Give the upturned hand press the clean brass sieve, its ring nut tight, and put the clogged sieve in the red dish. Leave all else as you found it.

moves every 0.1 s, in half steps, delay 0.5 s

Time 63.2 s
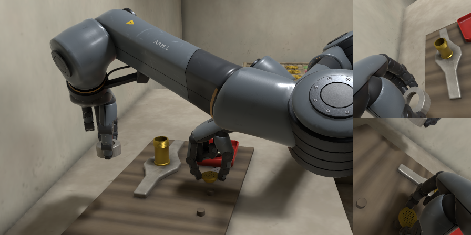C520 R514596422501600500408501539016t516524624i525568625m506545564r487542557e601549478 L465574414500600500515500401038t517482624i526427625m506427625r486457556e540539344

R455452568e490466525
R451462576e489464523
R451478576
R451490576
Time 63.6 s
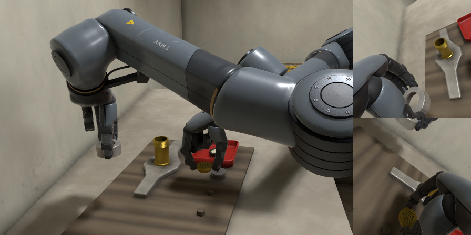C520 R509589430501600500408501539016t516524624i525568625m506545564r487542557e599545482 L465574414500600500515500401038t517482624i526427625m506427625r486457556e540539344

R456496565
R469498548
R483500528t503510498m500500499r500501499
R492500514
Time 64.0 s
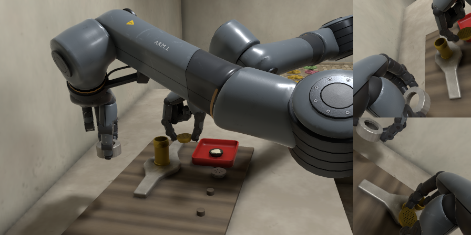C520 R499580445502600500408502539016t516524624i525568625m506545564r487542557e597538486 L465574414500600500515500401038t517482624i526427625m506427625r486457556e540539344

hold
hold
hold
R496506489
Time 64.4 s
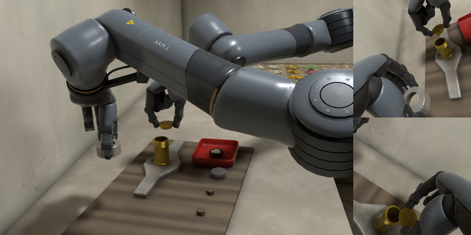C520 R491580458502600500408502539016t516524624i525568625m506545564r487542557e596535486 L465574414500600500515500401038t517482624i526427625m506427625r486457556e540539344

R493514477
R493516475
R493516481
R496516489
